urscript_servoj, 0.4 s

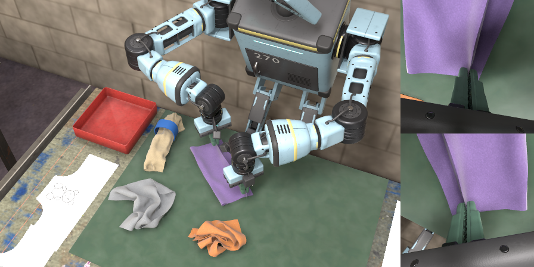R joints 115 33 -93 112 89 -85 31, 437 -104 882, -5 4 -100, 75 -66 -7, 2. L joints 117 12 -96 70 93 -88 -73, 576 61 882, -6 4 -100, -75 65 7, 2. Torso joints 394. Base. Camera 1405 362 2158, -58 -31 -75, -44 90 -3
servoj([2.0027, 0.5783, -1.6160, 1.9580, 1.5581, -1.4858, 0.5330]) # right
rq_move(250) # right
servoj([2.0485, 0.2160, -1.6735, 1.2217, 1.6240, -1.5340, -1.2828]) # left
rq_move(250) # left
set_torso([0.394])
set_base([0.000, 0.000, 0.0000])

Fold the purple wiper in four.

servoj([1.9735, 0.5944, -1.5846, 1.9354, 1.6271, -1.4634, 0.4865]) # right
rq_move(255) # right
servoj([2.0496, 0.1789, -1.6834, 1.1596, 1.6539, -1.6122, -1.3081]) # left
rq_move(255) # left
set_base([0.000, 0.000, -0.0001])
